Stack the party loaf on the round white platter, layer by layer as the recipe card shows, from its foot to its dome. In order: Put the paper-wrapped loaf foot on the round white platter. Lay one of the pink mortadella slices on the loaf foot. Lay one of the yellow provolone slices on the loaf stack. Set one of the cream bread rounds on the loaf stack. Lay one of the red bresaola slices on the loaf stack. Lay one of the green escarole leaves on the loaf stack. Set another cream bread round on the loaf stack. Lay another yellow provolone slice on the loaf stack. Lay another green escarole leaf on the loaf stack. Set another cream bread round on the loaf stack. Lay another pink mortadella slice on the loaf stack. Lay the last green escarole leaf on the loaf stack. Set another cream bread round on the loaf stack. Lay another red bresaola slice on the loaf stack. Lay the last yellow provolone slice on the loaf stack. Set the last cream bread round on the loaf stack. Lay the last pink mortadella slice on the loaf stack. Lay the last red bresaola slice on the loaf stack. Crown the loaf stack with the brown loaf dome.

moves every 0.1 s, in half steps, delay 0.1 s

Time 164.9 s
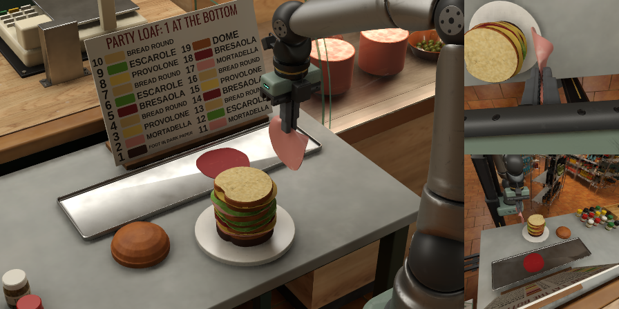C535 R523710572500600500585500553004e583620511

hold
R486506493506500491500
R472514483512500482500
R462520475515500475500
R459520472516500474500
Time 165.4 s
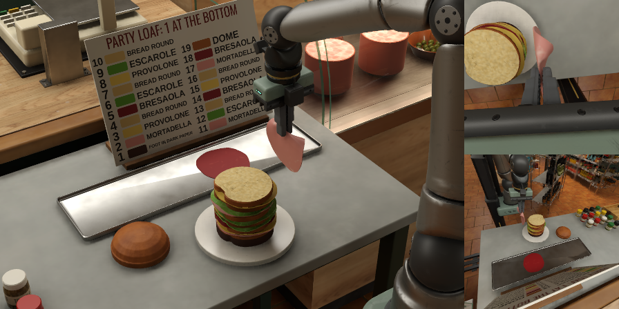C535 R520711571507600505584492553004e580621513

R455522473516500474500e460516537
R454524471515500476500e454522543
R454528471509500484500e456522539
R453532469506500494500e462520533
R460534474
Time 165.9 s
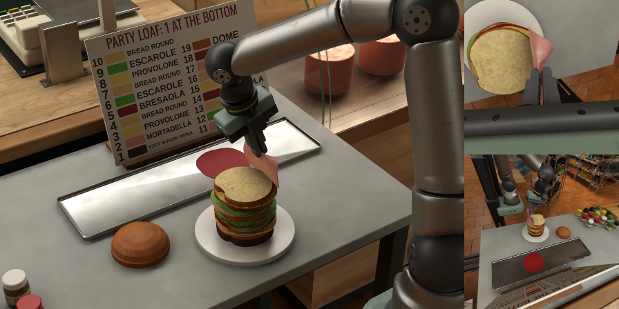C535 R506719562528594518580466550004e566627524

R465532477
R474526484
R482518488500498500532
R486510490
R488502493
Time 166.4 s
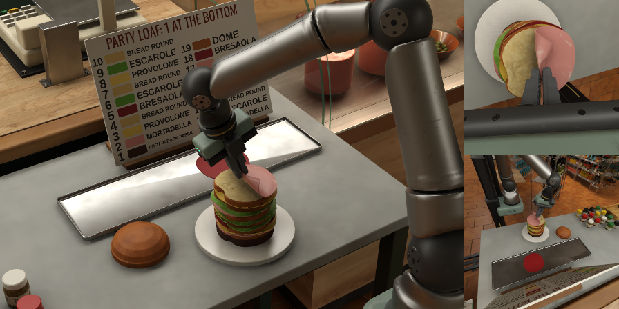C535 R499726557529594519579466550023e560630528

R493498497
hold
hold
hold
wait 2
R492474503498500501500
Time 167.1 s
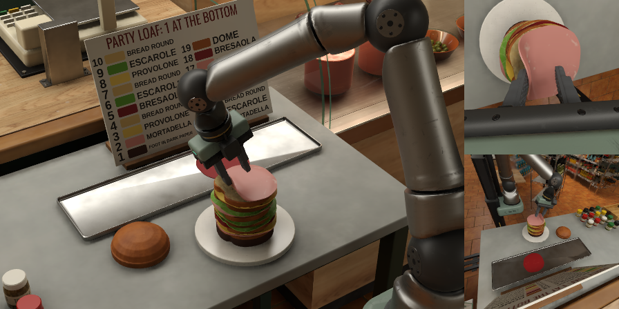C535 R498726556529594519579466550036e560630528

R485452513
R489464551496500505500e511508519
R496488590492500510500e516522545
R502512607492502513500e514530556
R502528603493500512500e510538558
